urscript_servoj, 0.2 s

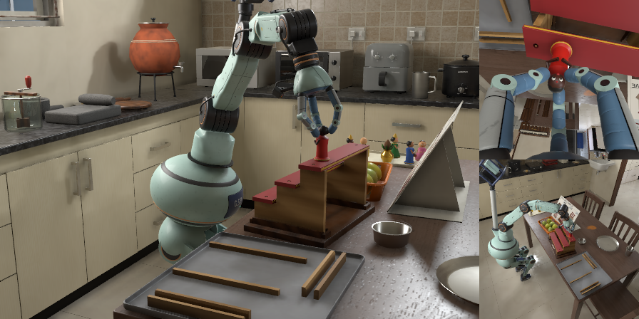R joints 55 32 50 20 75 -111, 439 -503 1014, 29 -13 -95, 56 82 6, 23, tips 0 -23 147, 15 8 147, -16 9 147. Torso joints 106. Base. Camera 709 -1805 1261, -34 91 -24, 94 34 -1
servoj([0.9685, 0.5658, 0.8682, 0.3500, 1.3017, -1.9381])
rq_move(214)
set_thumb([0.000, -0.023, 0.147])
set_index([0.015, 0.008, 0.147])
set_middle([-0.016, 0.009, 0.147])
set_torso([0.106])
set_base([0.000, 0.000, 0.0000])

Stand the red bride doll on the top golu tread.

rq_move(182)
set_thumb([0.000, -0.030, 0.147])
set_index([0.024, 0.014, 0.147])
set_middle([-0.024, 0.013, 0.147])
